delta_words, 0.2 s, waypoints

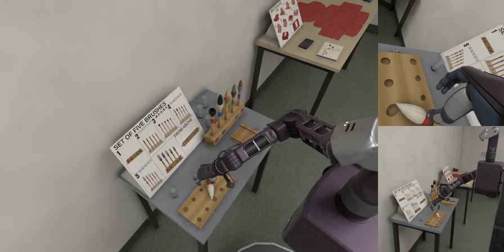R 6 974 490, 0 100 8, -100 0 4, 38, tips 13 14 105, 20 64 106, 5 65 106, -8 34 55, -18 33 50. Base. Camera 1058, -5 77 63, 100 7 0

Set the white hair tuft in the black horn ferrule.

R right 9 down 6 near 3 tipaway 2 ccw 2 close 1t500501500i500498500m500497500r500500500l501500500 B500500500
